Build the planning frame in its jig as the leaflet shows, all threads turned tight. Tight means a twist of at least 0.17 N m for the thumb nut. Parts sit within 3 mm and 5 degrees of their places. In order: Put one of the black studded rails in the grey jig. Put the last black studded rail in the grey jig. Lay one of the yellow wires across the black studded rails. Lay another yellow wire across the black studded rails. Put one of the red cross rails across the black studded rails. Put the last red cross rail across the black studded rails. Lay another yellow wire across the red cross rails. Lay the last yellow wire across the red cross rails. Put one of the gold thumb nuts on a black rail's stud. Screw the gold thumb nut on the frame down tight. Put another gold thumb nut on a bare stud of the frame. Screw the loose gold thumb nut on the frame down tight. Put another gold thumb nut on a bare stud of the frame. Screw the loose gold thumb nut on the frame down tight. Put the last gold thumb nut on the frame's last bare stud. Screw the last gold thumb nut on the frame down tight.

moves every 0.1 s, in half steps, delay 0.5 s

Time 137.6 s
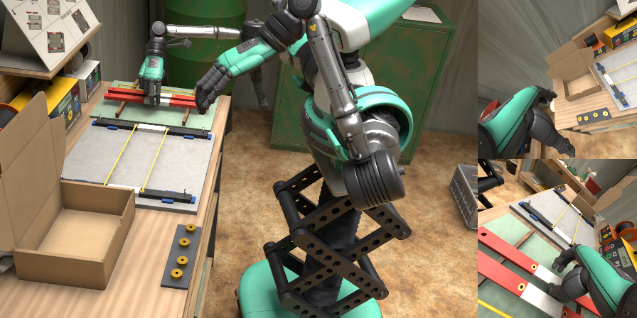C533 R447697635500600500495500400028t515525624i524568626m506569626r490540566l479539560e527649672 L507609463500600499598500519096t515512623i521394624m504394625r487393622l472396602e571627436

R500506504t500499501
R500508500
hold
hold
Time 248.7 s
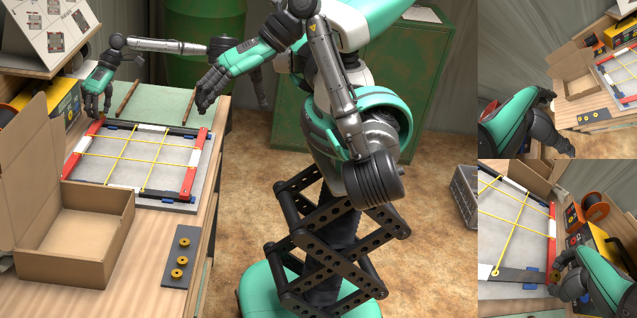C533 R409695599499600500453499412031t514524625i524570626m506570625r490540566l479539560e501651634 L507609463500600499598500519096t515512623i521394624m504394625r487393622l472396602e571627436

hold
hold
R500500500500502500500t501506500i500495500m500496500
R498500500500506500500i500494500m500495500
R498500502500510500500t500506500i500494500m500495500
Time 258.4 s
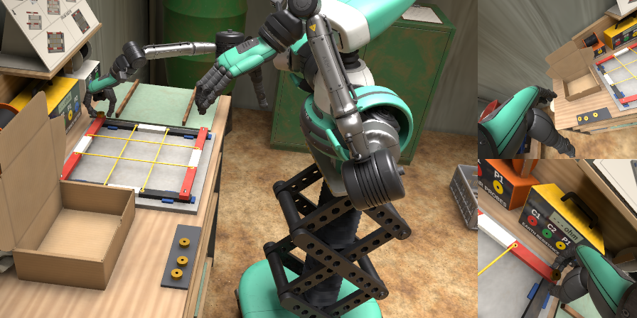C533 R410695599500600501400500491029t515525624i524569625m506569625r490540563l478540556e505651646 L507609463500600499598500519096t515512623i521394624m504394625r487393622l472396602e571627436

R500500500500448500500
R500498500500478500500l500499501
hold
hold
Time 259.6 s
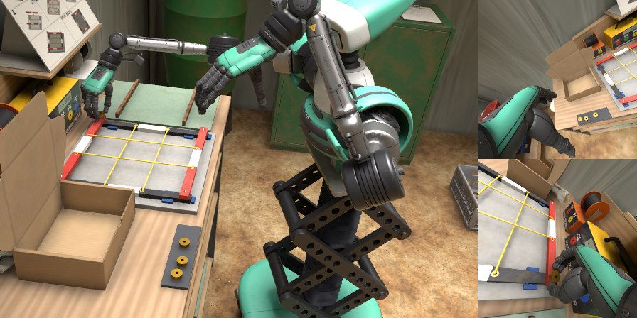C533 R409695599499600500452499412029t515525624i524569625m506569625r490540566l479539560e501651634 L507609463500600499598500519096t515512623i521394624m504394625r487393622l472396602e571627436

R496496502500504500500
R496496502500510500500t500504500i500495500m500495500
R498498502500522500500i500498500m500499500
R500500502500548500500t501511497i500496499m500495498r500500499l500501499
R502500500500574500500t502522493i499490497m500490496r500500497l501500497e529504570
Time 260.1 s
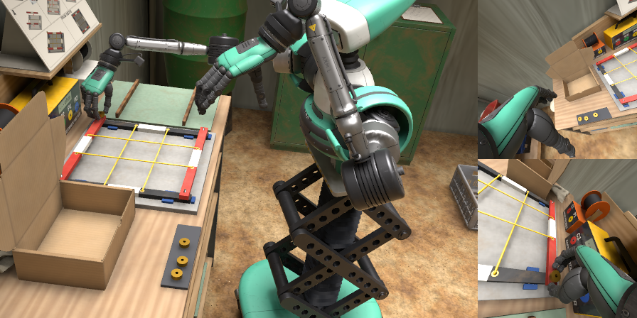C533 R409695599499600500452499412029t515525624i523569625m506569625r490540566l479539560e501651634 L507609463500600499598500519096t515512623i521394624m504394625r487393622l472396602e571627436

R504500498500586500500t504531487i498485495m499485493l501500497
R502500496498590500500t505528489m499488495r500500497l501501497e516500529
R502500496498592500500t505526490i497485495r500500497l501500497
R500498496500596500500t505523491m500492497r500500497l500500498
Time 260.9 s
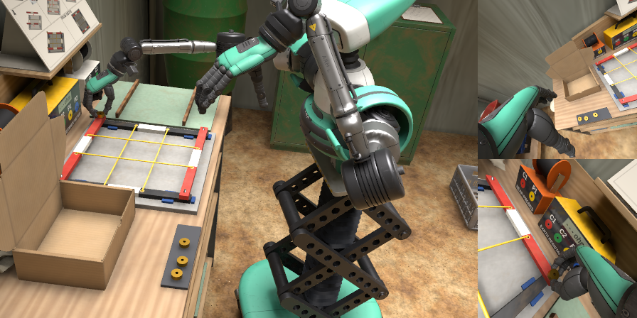C533 R409695600500600500404500471012t513533623i524564625m506558623r490540563l479540556e506652648 L507609464500600499598500519096t515512623i521394624m504394625r487393622l472396602e571627436

R498498496502588500500t505510497
R500498496500572500500t506510498m501500500r500501499l500501499
R498500498500560498500i499495499r499501499l500501499e489474403
R498500498500552498500t507513497i499494499m500498499
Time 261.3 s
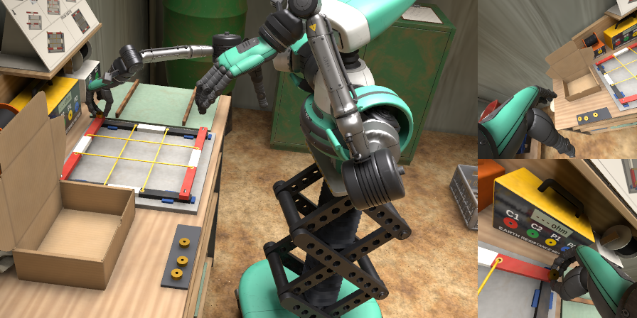C533 R409695599499600499409500542013t513532623i524563625m505559624r490540559l479540554e503652641 L507609463500600499598500519096t515512623i521394624m504394625r487393622l472396602e571627436

R500498498500534500500r500501499
Ri499496499r500501499
Rt507511497i499495498r500502499
R500500500500500498500t507509497i499496498m500497499
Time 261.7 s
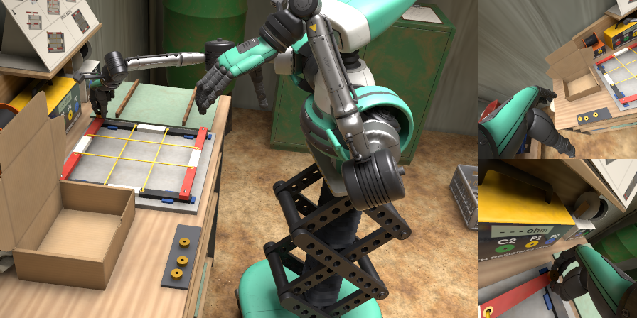C533 R409695599499600499449500586015t512531624i524563625m506560624r490541557l478541552e498650622 L507609463500600499598500519096t515512623i521394624m504394625r487393622l472396602e571627436

Rt507509498m500498500
hold
R500500500500500500500t505515496i499493498m500496498
hold
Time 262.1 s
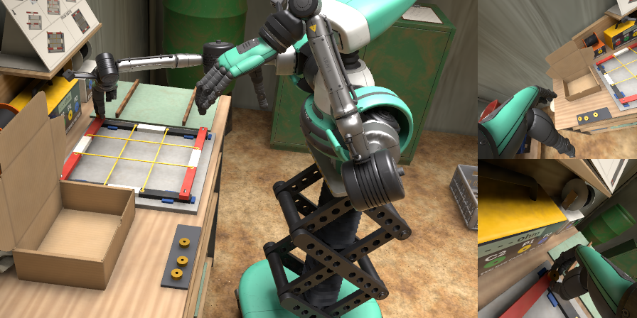C533 R409695599499600500467500594016t513531624i523563625m506561625r490542556l478541551e497647608 L507609463500600499598500519096t515512623i521394624m504394625r487393622l472396602e571627436

Rt505516495i499492498m500495498
hold
Rt505514496i500494498m500496498
R498500500t502506499i500497499m500498499
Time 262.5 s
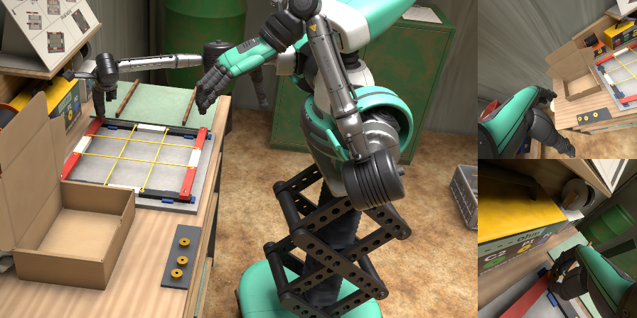C533 R409695599499600500467500594016t514530624i523563625m506561625r490543556l478542551e497647608 L507609463500600499598500519096t515512623i521394624m504394625r487393622l472396602e571627436

R498500500500496498500t500499500i500501500m500501500
R498500500500494498500t500499500
R500500500498492498500t501499500i500502500m500502500
R502500498498482498500t501499500i500503500m500502500
R502500498500468498500t501496500i500505500m500505500
R502500500500444500500m500507500r500500503l500499504
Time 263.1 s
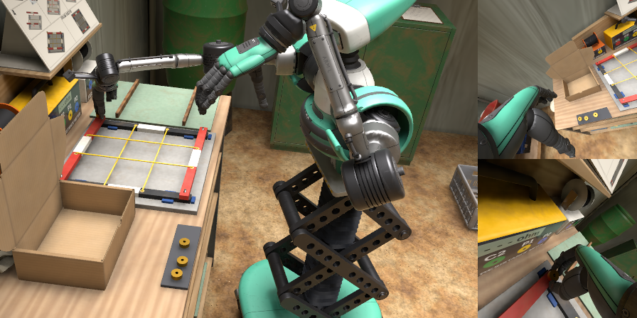C533 R409695599499600500467499594016t514530624i523563625m506560624r490543556l478542551e497647608 L507609463500600499598500519096t515512623i521394624m504394625r487393622l472396602e571627436

R502500502500422500500m500507500r500499504l500499503
R502500504500406498500m500503500r500498507l501498506e524508611
R502500502498396498500r500499504
R502500500498390498500r500500503l500500503
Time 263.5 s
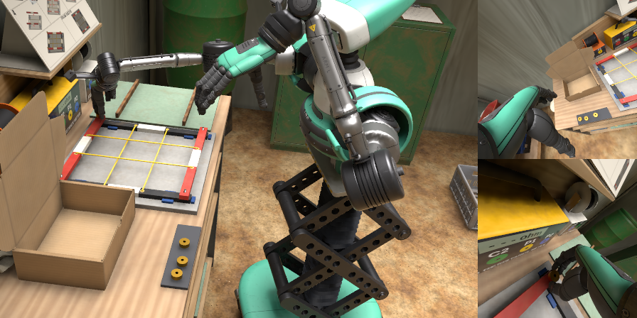C533 R409694599499600500459500591021t514528624i523565625m506563625r490543556l478542551e497648613 L507609463500600499598500519096t515512623i521394624m504394625r487393622l472396602e571627436

R502498500498390500500r500500502l500500502
R500498502498394500500
R498498504498402500500
R498500502498408500500r500499501
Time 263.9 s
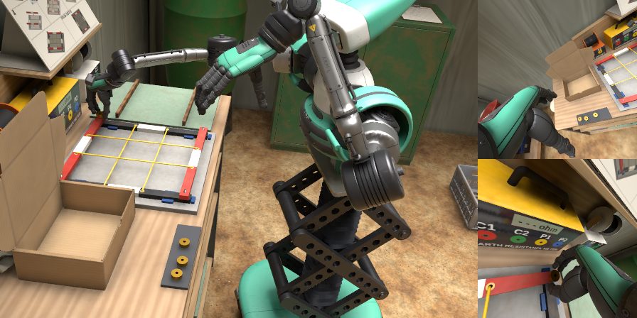C533 R409695599499600501418499557030t514524624i523569625m506570625r490542560l478540555e500650634 L507609463500600499598500519096t515512623i521394624m504394625r487393622l472396602e571627436

R498500500498414500500
R498500500498422500500r500499501
R498498500500428502500
R500500500500448502500r500500501
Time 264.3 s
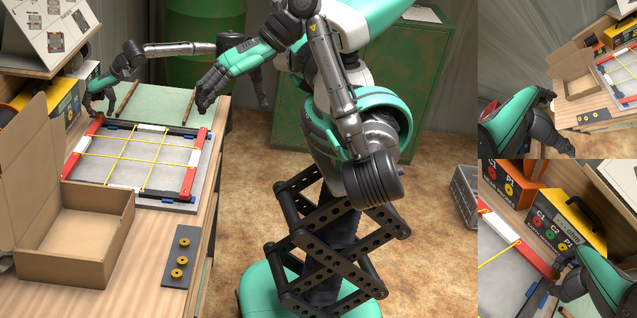C533 R409695599500600500402500480030t514524624i523569625m506570625r490541564l478539559e506652648 L507609463500600499598500519096t515512623i521394624m504394625r487393622l472396602e571627436

hold
hold
hold
R500498500500500500500
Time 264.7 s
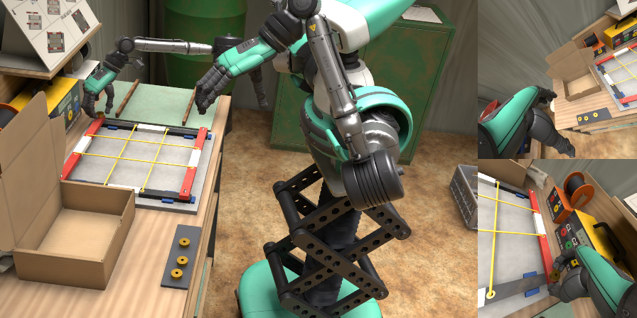C533 R409695599500600500433500426030t514524624i523569625m506570625r490540565l478539559e503653642 L507609463500600499598500519096t515512623i521394624m504394625r487393622l472396602e571627436

R500498500t501502500
Rt501506500i501496501m500496501
R498500500500504500500
R498500502500510500500t500505500i500495500m500496500
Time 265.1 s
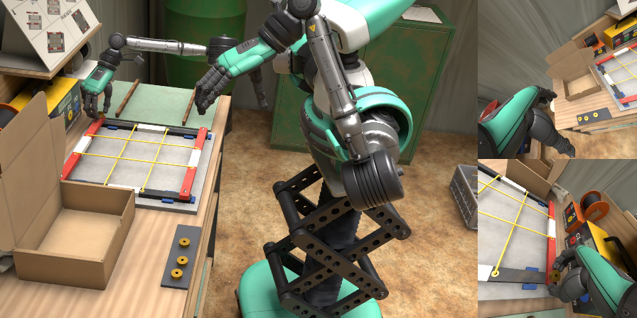C533 R409695599499600499452499412030t514524624i523569625m506570625r490540566l478539559e500651634 L507609463500600499598500519096t515512623i521394624m504394625r487393622l472396602e571627436

R500500502500516500500t500501499i500498499m500499499
R500500500500538500500t501510497i499495498m500496498r500500499e518506551
R500500500500568500500t502518494i499490497m500492497r500500497l501500497
R502500500500584500500t502519494
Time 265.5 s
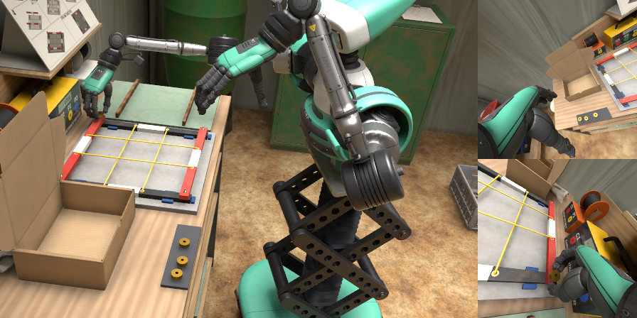C533 R409695599499600499452499412027t515526624i523568625m506569625r490540566l478539559e500651634 L507609463500600499598500519096t515512623i521394624m504394625r487393622l472396602e571627436

R502500498500588500500t503524491i498488496m499490496r500500497
R502498498500592500500t503526489i497486495m499488495r500500497l501500498e507504510
R500498498498596500500t504527488i497486495m499487494l500500498
R500498498498598500500t505528488i497484494m500487494r500500497l500500498
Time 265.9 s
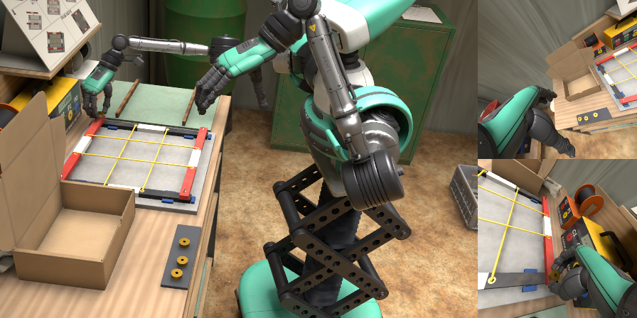C533 R408695599499600500438500421019t515530624i524564625m506565625r490540566l478539559e502652640 L507609463500600499598500519096t515512623i521394624m504394625r487393622l472396602e571627436

R498498500500600500500t506526489i497485495m500488495r500500497l500500498
R498498500502600500500t506524491i497486496m500489496l500501498
R498498500502600500500t505522492i497488496m500491496r500501498l500501498
R500498500500594500500t505520493i498490497m500492497r500501498e473482400
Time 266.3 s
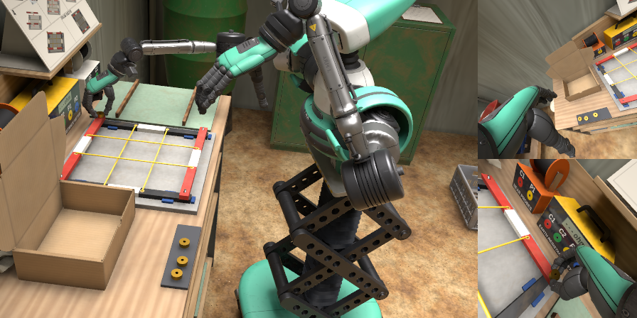C533 R409695599500600500403500474015t514533623i524563625m506563624r490540562l479539556e506653648 L507609463500600499598500519096t515512623i521394624m504394625r487393622l472396602e571627436

R500498500500578500500t504517495i498492498m500494498l500501499
R500498500500564498500t505514496i498493498m500495498r499501499l500501499
R500498500500556498500t505513496i498494498m500496498
R502498500502538498500t505512496i499495498r499501499l500501499
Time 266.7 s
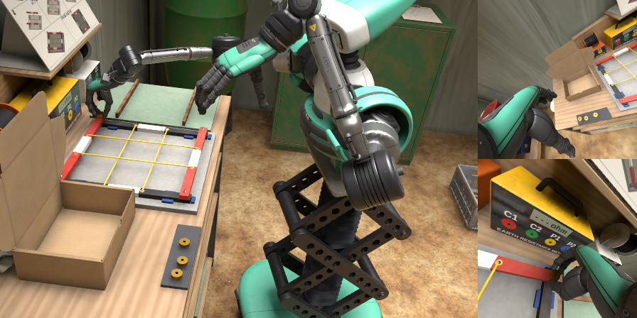C533 R409695599499600499411500545015t514532623i524562625m506562624r490540559l479540553e502653638 L507609463500600499598500519096t515512623i521394624m504394625r487393622l472396602e571627436

Rt504511497m501497499r500501499
R502498502500504500500t504512497i499494498m501496498r500502499
R502498502i499493498m500495498
Rt504514496i498492498m500494498
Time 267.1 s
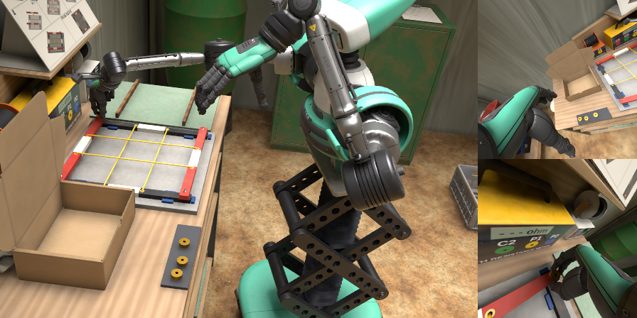C533 R409695599499600499451500587016t514531624i524562625m505562624r490541557l478541551e498650618 L507609463500600499598500519096t515512623i521394624m504394625r487393622l472396602e571627436

Rt503511497i499494498m500496498
Rt501504499i499498499m500498499
R500498500500496500500t500499500i500501500m500501500
R500498500500494500500t500498500m500501500
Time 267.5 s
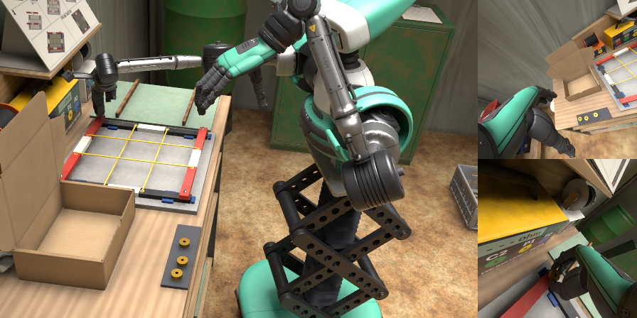C533 R409695599499600500467500594017t515531624i524563625m506563625r490542556l478542551e498647607 L507609463500600499598500519096t515512623i521394624m504394625r487393622l472396602e571627436

R502500500500492500500t500498500i500502500m500502500
R500500500500482500500t500498500i500502500m500502500
R500500500500468498500t500496500i500504500m500504500e500506560
R500500500500444498500t500497500
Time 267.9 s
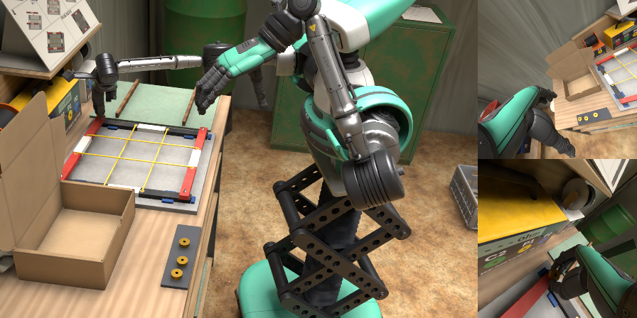C533 R409695599499600500467500594017t515531624i524564625m506563624r490543556l478542551e498647608 L507609463500600499598500519096t515512623i521394624m504394625r487393622l472396602e571627436

R500500500500418500500t500497500r500499502l500498503
R500500502498402500500r500497504
R502500502498394500500r500498504l501498506e530508602
R502498500498390500500r500499506l501500504
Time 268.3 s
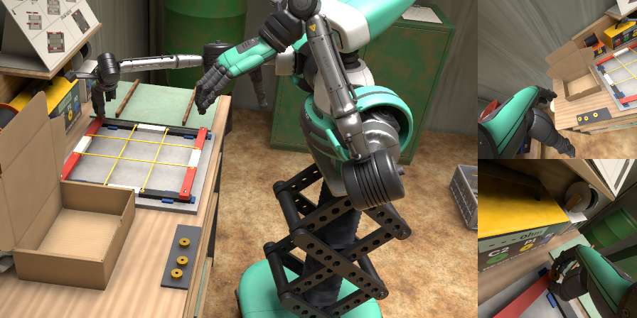C533 R409695599499600500459500591022t515529624i524566625m506566625r490543556l478542551e497649613 L507609463500600499598500519096t515512623i521394624m504394625r487393622l472396602e571627436

R502498500498390500500r500499505l501500503
R500498500498394500500r500499505l500500502
R498498502498402500500r500500502l500500502
R496498504498408500500r500500502
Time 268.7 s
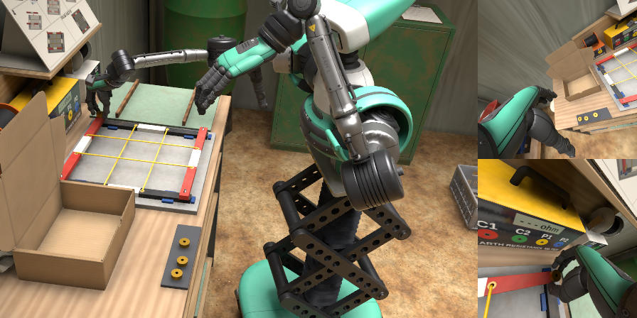C533 R409695599500600500417500556029t515525624i524569625m506569625r490542558l478540553e500651634 L507609463500600499598500519096t515512623i521394624m504394625r487393622l472396602e571627436

R498498502498416500500
R498498500498422502500l501499501
R498498500500426502500
R502500500500452500500
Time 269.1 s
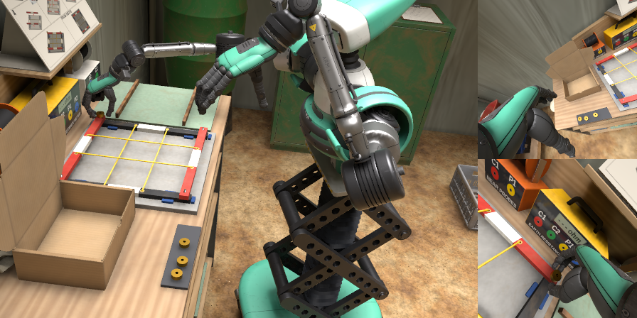C533 R409695598500600500402500479029t515525624i524569625m506569625r490540564l478540557e506653647 L507609463500600499598500519096t515512623i521394624m504394625r487393622l472396602e571627436

R502500498500482500500
hold
R500498502
hold
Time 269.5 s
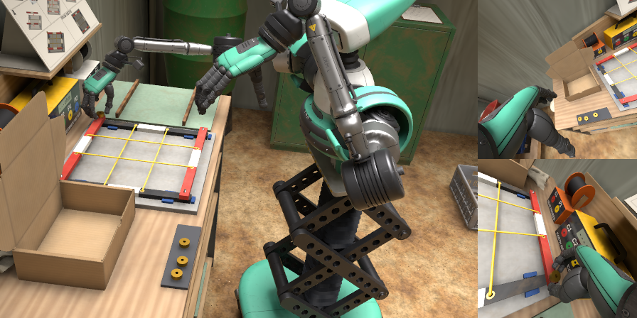C533 R409695599500600500434500425029t515525624i524569625m506569625r490540566l478540559e503653641 L507609463500600499598500519096t515512623i521394624m504394625r487393622l472396602e571627436

hold
R500500498t500504500i500495500m501496500
R502500498500502500500m501491500
R502500498500504500500t500504500i499495500m500496500
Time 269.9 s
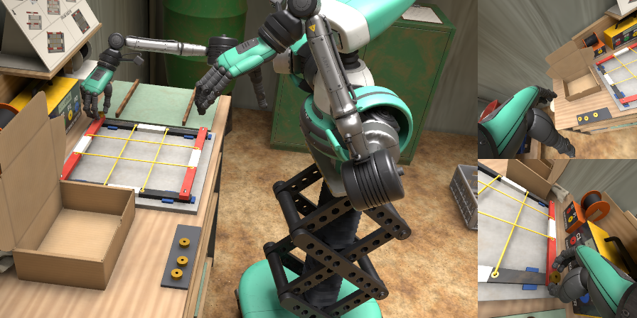C533 R409695599500600500452499412029t515525624i524569625m506569625r490540566l479539559e500651633 L507609463500600499598500519096t515512623i521394624m504394625r487393622l472396602e571627436

R500500500500504500500t500499500i499494500m500496500
R500500500500508500500t501508498i499496499m499497499r500500499
R500500500500514500500t503525491i498489496m499489495r500500497l500500498
R500500502500524500500t505539482i498483492m499482491e513504535
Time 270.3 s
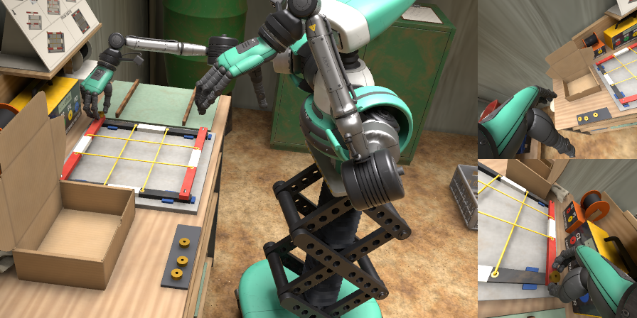C533 R409695599500600500452500412027t515526624i524568625m506568625r490540566l479539559e500651633 L507609463500600499598500519096t515512623i521394624m504394625r487393622l472396602e571627436

R500500500500532500500t506541479i497482492m499480490r500500497l501500497
R500498500500536500500t506541479i497482492m499479489r500500497
R500498498498536502500t506540480r500500497l501501498
R500498498498538502500t505538481m501480490r500500497l500500498
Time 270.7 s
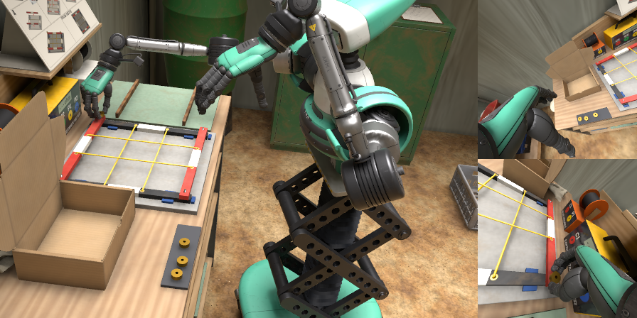C533 R409695598500600500448500414019t514528624i523561625m506563625r490540566l479539559e501652635 L507609463500600499598500519096t515512623i521394624m504394625r487393622l472396602e571627436

R500498498500538500500t504536483i498484493m501482491r500500497l500500498
R500500498500536500500t504532486i498486495m499483493l500500498
R500498500500536500500t504529488i498489496m495485493r500501497l500501498
R500498500500538500500t505522492i498494498m497488495l500501498
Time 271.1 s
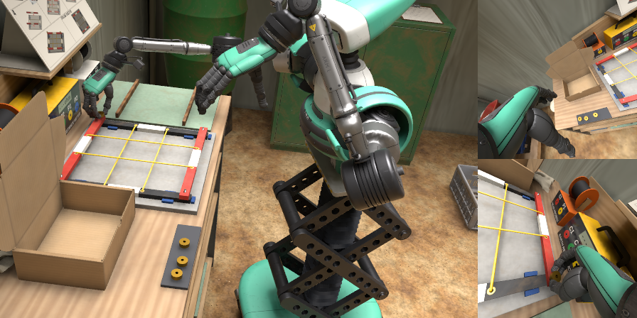C533 R409695599500600500431500428014t515532623i522559624m504562624r490540562l479539556e504653642 L507609463500600499598500519096t515512623i521394624m504394625r487393622l472396602e571627436

R498500500500538500500t505515496i498497499m499490496l500501498e500490502
R498500500500538500500t505514496m500489496r500501499
R500500500500538498500t505516496l500501499
R500500500500538498500t505520494i499494498m499488495r499502499
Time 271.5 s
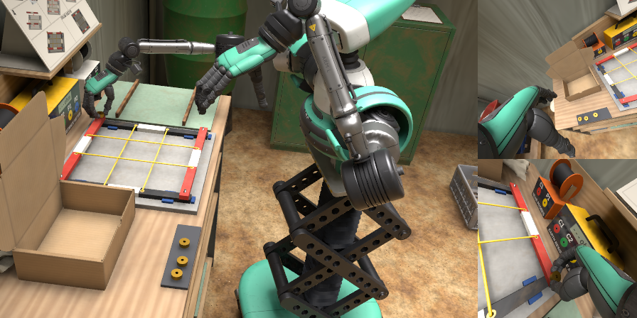C533 R409695598499600500414499449014t513531623i524558624m508563625r490540559l479539554e506653647 L507609463500600499598500519096t515512623i521394624m504394625r487393622l472396602e571627436

R500500500500538500500t506525491i498491497m499485493
R502500500500538500500t507527490m499484493
R500500500500536500500t508526490r500501500
R500500500500526500500
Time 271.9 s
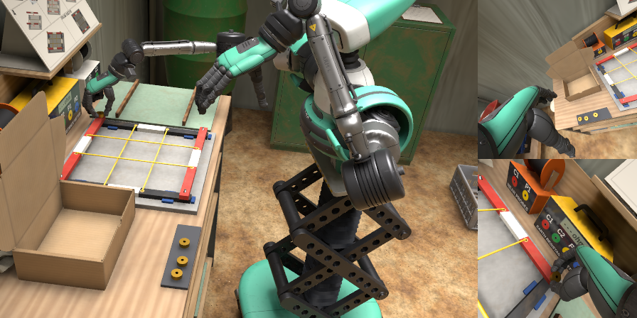C533 R409695598499600500403499475016t513530624i523559624m506563625r490541557l478541551e506652648 L507609463500600499598500519096t515512623i521394624m504394625r487393622l472396602e571627436

R500498502500518500500t510525491
R500498502500514500500
R500500502500514500500t511523492i499493497m499485493
R500500500500512500500t511522492
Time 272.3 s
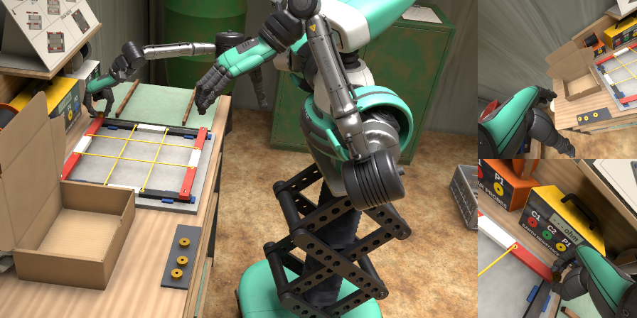C533 R409695598499600500400499503015t511531624i523558624m506564625r490542556l478542551e505652646 L507609463500600499598500519096t515512623i521394624m504394625r487393622l472396602e571627436

R500498500500512500500t511521493m500486494
R500498500500514500500i498494498
R500498500500514500500t512522492i498493497
R500498500500514500500e495492492
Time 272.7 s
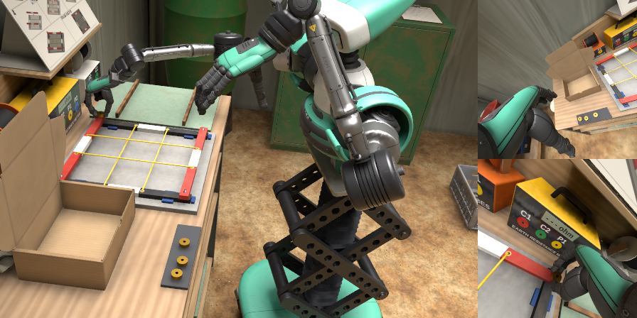C533 R409695598499600499402499518015t510531624i523558624m506564625r490543556l478542551e504652644 L507609463500600499598500519096t515512623i521394624m504394625r487393622l472396602e571627436

R500500500500512500500
R500500500500512500500t512522492m499485493
R502498500500514498500
R502498500500514498500t513523491i497492497
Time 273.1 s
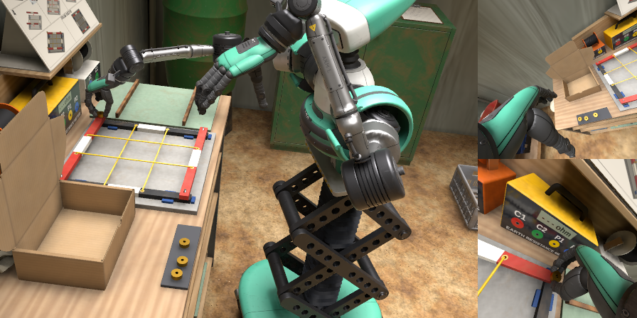C533 R409695598499600499404499527014t511531624i524558624m506563625r490543556l478542551e503652642 L507609463500600499598500519096t515512623i521394624m504394625r487393622l472396602e571627436

R500500500500498500500
hold
hold
hold
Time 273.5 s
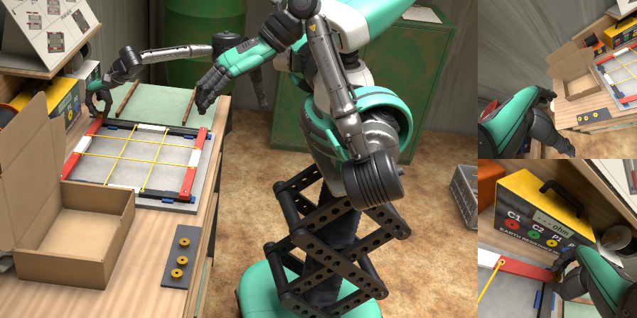C533 R409695598499600499406499535014t511531624i524558624m506564625r490543556l478542551e503651640 L507609463500600499598500519096t515512623i521394624m504394625r487393622l472396602e571627436

Rt514523491
Rt514526490i498490497m500483492
R500498500500506500500t514527489i498490496
R500498502500510500500t507526490i498489496m499481491
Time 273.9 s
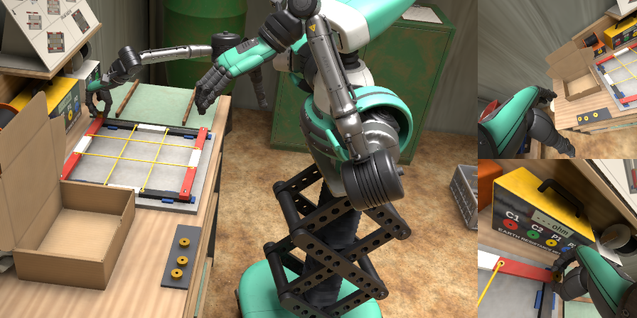C533 R409695598499600500407499536015t512531624i523559624m506563625r490543556l478542551e502651640 L507609463500600499598500519096t515512623i521394624m504394625r487393622l472396602e571627436

R502498500500510500500t493518492m499485494
R506498500500510500500t491509497i499492497
R508498499500510500500t491505499i499492498m500489496
R508498499500508500500t490502500i499494498m500491496
R508498499500506500500t490498501i499495498m500492497
